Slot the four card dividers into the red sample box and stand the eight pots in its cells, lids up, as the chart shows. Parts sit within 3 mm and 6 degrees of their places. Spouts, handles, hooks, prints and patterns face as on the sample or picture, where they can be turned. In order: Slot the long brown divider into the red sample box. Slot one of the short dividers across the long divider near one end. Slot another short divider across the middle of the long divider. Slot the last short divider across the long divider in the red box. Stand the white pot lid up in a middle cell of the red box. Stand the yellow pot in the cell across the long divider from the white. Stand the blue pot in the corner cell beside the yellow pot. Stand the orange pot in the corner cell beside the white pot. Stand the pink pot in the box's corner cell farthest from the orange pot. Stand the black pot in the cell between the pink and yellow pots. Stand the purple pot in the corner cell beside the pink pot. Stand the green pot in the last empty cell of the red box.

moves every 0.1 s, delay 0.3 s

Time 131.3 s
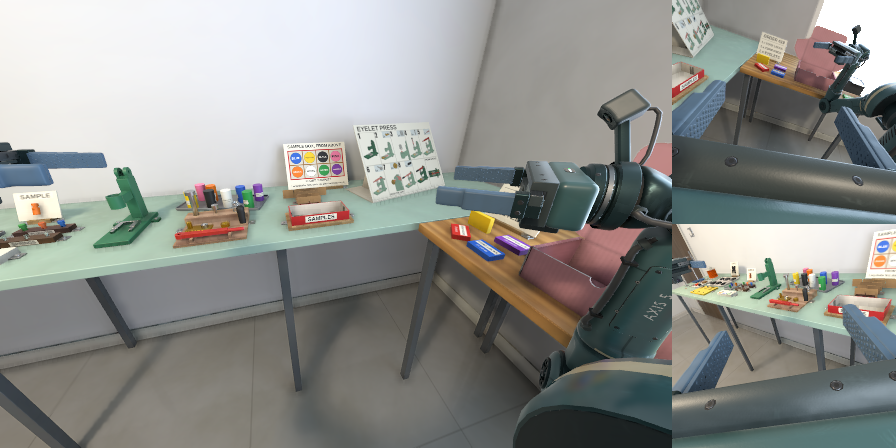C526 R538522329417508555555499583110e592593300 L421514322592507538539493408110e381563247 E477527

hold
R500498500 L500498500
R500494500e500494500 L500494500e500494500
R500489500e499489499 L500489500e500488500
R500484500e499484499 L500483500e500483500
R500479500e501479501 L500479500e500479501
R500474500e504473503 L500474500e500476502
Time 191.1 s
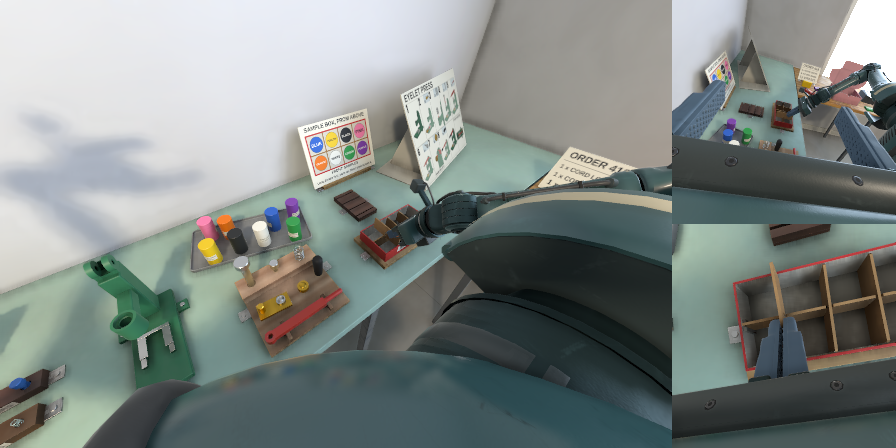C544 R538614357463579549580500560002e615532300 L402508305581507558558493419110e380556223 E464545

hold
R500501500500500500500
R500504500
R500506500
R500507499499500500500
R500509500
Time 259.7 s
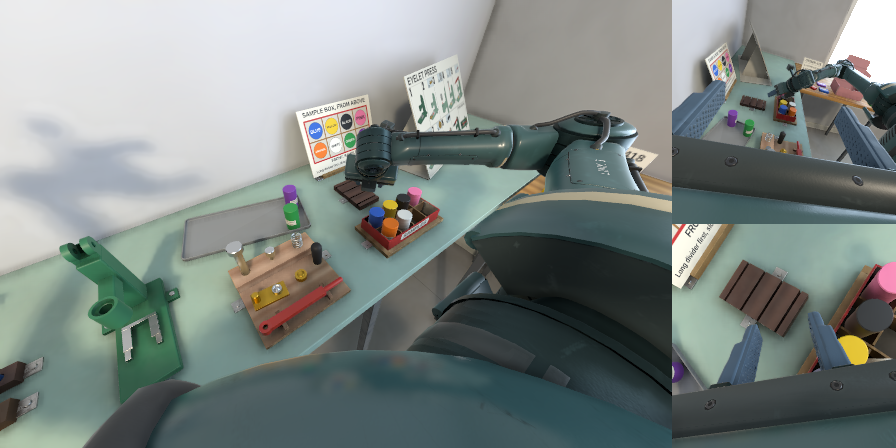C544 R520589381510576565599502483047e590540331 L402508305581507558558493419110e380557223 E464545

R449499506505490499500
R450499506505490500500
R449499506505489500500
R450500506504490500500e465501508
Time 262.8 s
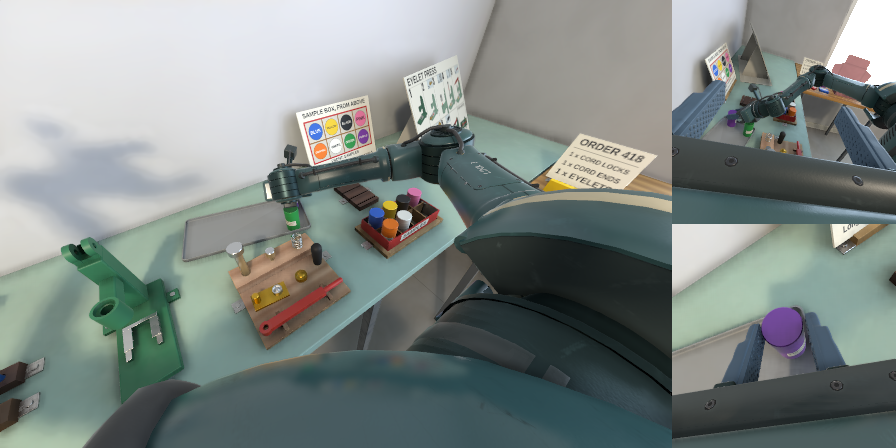C544 R467602387484564575598500520039e549550346 L402509305581507558558493419110e380557223 E464545

R500500500500500500497
hold
R500497500500500500497
R500491500500500500497
R500480500500500500497
R501468499500501500497
R507459499500502500497
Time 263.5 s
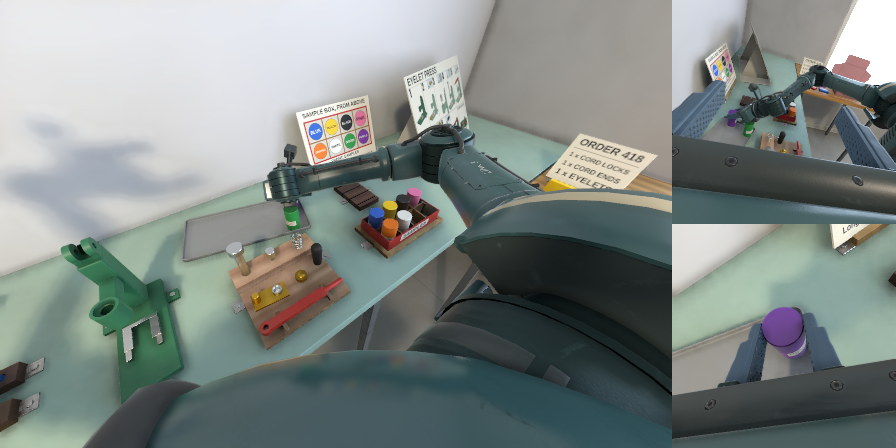C544 R467600387484564575598500521037e549549346 L402509305581507558558493419110e380557223 E464545

R517457498500502500497
R530465496500501500497
R542479495500501500497
R548491494500501500497
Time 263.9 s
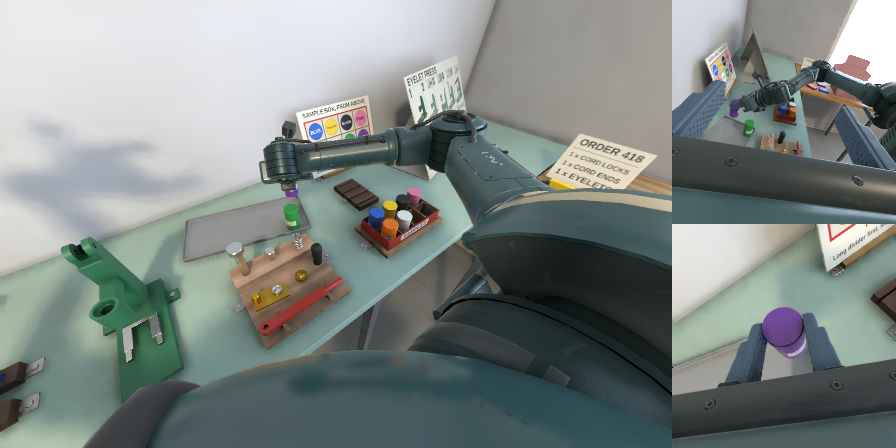C544 R471584387486564575598500519037e553542346 L402509305581507558558493419110e380557223 E464545

R551497494500501500500
R552500493500502500500
R551501493500502500497
R551501493500501500497
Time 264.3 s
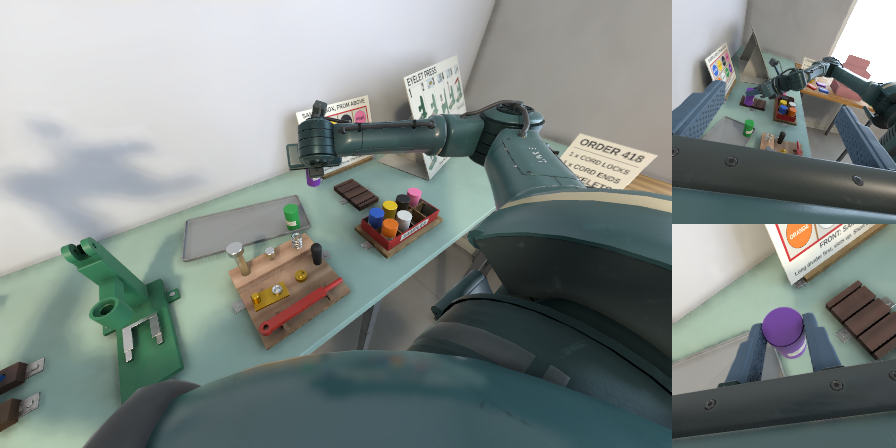C544 R488578384486564576598500518037e568540343 L402509305581507558558493419110e380557223 E464545

R551500494500501500500
R551500494
R552500493499501499500
R552500493e538499454
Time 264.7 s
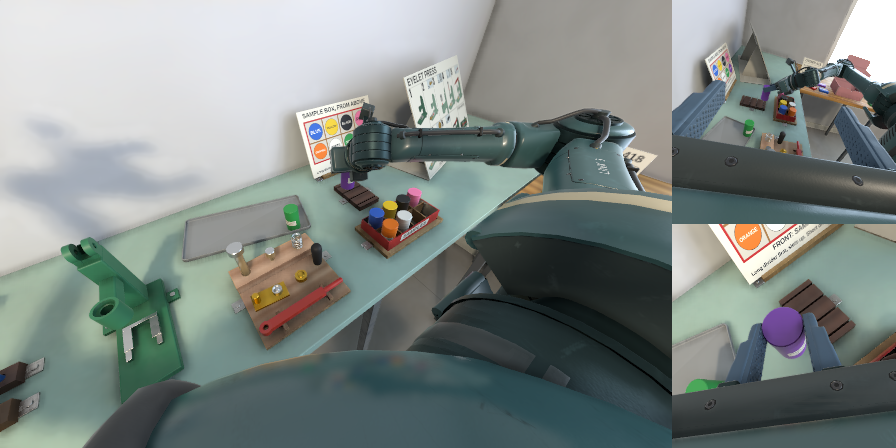C544 R511578381488564576599500516037e589539332 L402509305581507558558493419110e380557223 E464545

R551501493500502500497e533501451
R552500493e529501448
R552500493500501500497e524499445
R550502493500501500500e518499447
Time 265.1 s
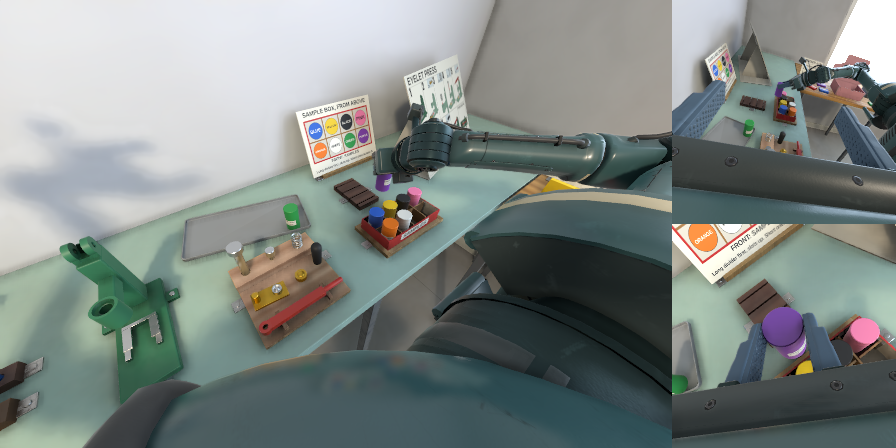C544 R537577378489564576599500514037e611537307 L402508305581507558558493419110e380556224 E464545

R546504494
R534510496500501499500
R518520498
R508523500500501500497
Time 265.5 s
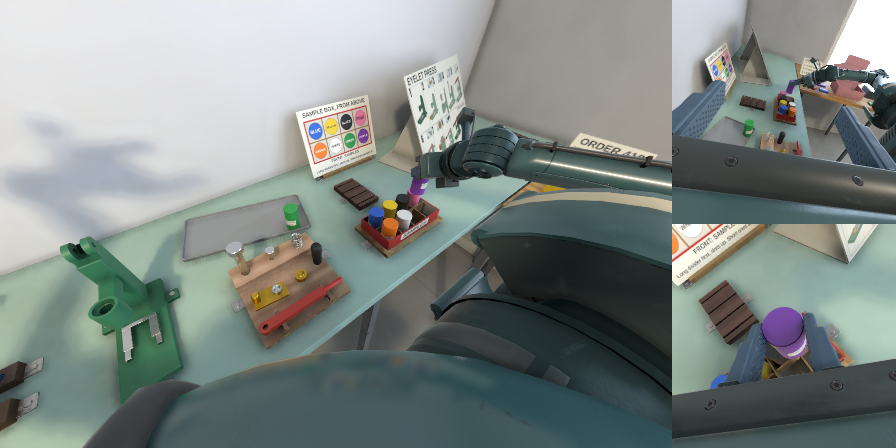C544 R559578375490564576599501512037e620537283 L402508305581507558558493419110e380557223 E464545

R502519500
R500512499
hold
hold
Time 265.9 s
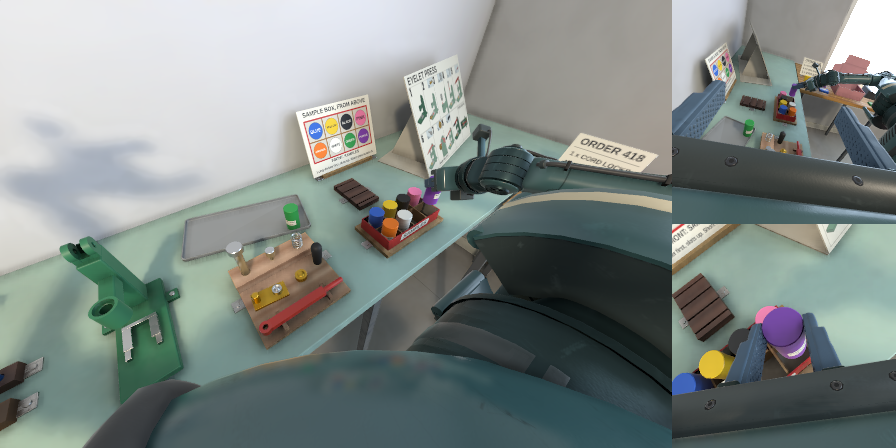C544 R564587374491564576599500511037e620537280 L402508305581507558558493419110e380557223 E464545

hold
R499504500e501504501
R499509499e500505503
R499515500e500504504
R500520500e499505505 Le500500501
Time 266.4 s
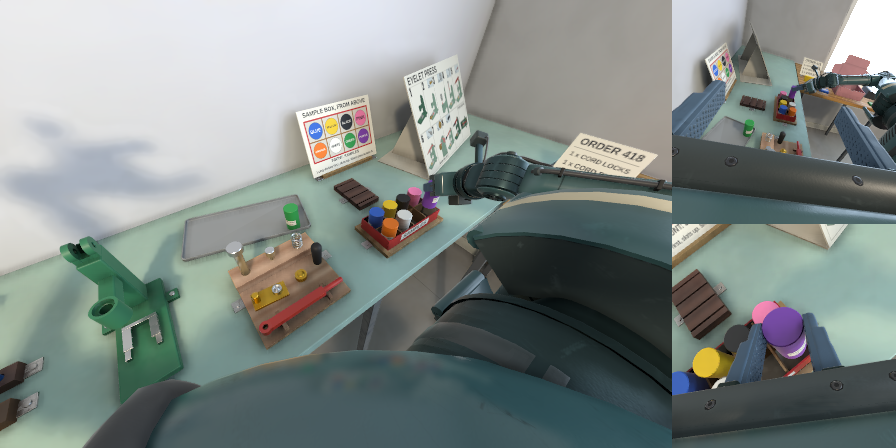C544 R564588374491564576599500511037e620537281 L402508305581507558558493419110e380557223 E464545

R500522500e499507504
R499520500
R500515500
R500509500
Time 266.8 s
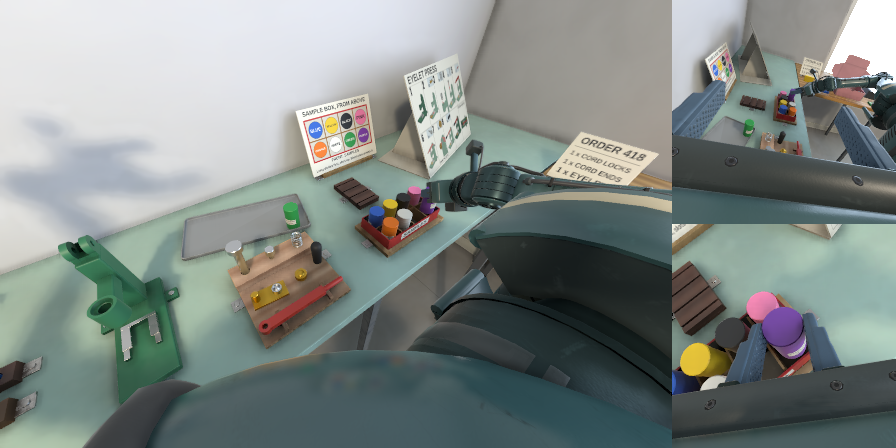C544 R564594374491564576599500511037e620538282 L402508305581507558558493419110e380556224 E464545

hold
R500501500
hold
R500501500
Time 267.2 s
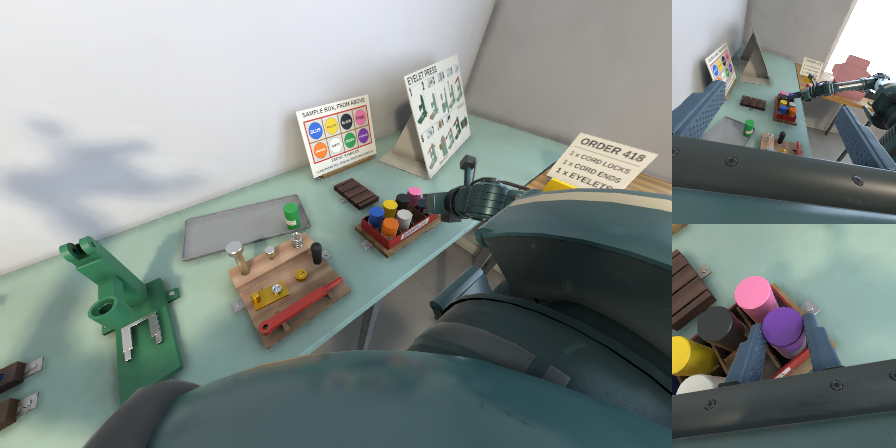C544 R564601374491564576599500511037e620541284 L402508305581507558558493419110e380557224 E464545

R500501500500500500510
R500501500500500500507
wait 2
R500499500
R500494500
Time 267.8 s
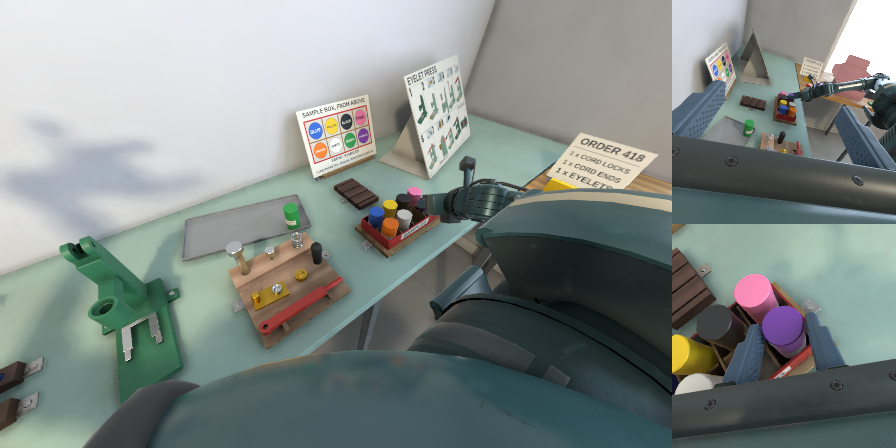C544 R564602374491564576599500511046e620541284 L402508305581507558558493419110e380557223 E464545

R499487499499499500503
R495479499498499500500
R488474499497499499500e500495504
R471483498496498499500e496501520
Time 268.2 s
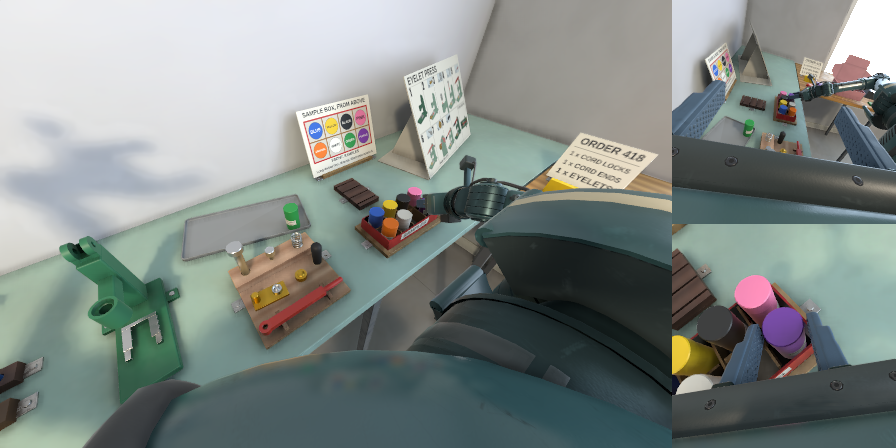C544 R564600374491564576599500511044e620540284 L402508305581507558558493419110e380557223 E464545

R456495497496497499500
R449500497496497499500
R448501497496498499500
R449501496496498499500
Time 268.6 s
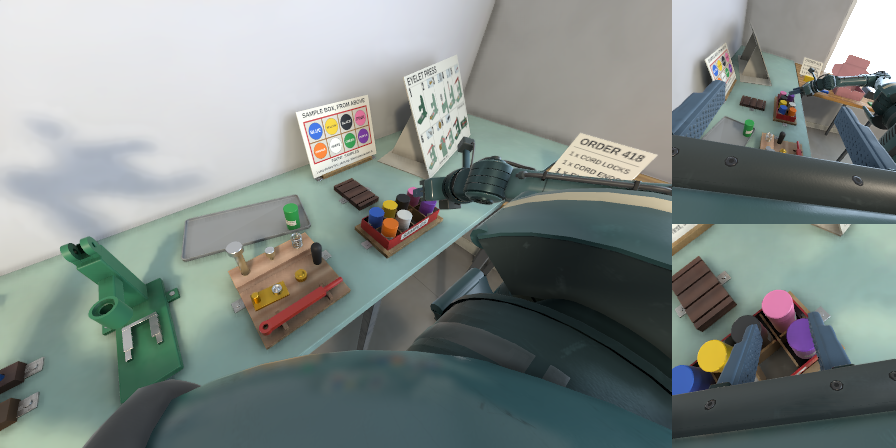C544 R557592374490567573599500514047e619538287 L402508305581507558558493419110e380557224 E464545

R449501496496497499500
R449501496496497500500
R449501496495498500500
R449501496495498499500
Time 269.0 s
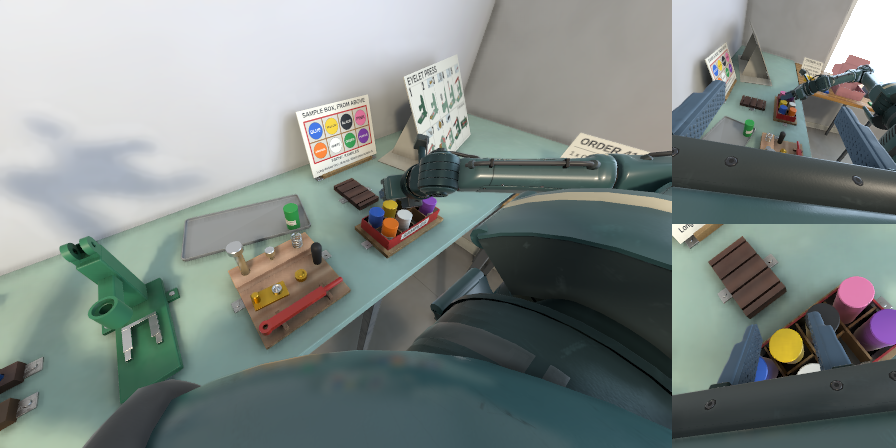C544 R534592372488572568598499518047e610539309 L402508305581507558558493419110e380557223 E464545

R449500496496497499500e454496537 Le500500500
R450500496496497499500e454494531
R449500496496497500500e452497527
R448501496495497500500e452497522
